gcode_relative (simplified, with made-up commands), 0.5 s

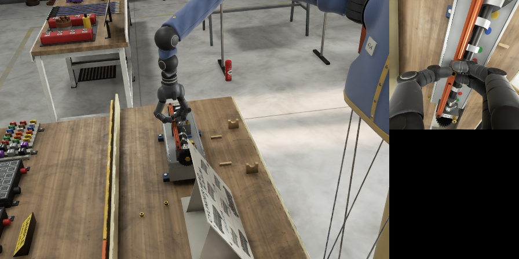R 747 -453 175, 0 -1 -100, -98 -20 0, 2, tips 0 -15 159, 15 5 157, -15 13 160. Base. Camera 873 1090 1081, -12 -84 -52, -98 17 -5

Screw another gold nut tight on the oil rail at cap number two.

G91 G1 X-6.6 Y2.7 Z0.2 A0.2 B-0.1 C-49.9 S0.0
M100 (thumb) 0.0 1.3 -0.3
M100 (index) 0.0 -1.0 -0.2
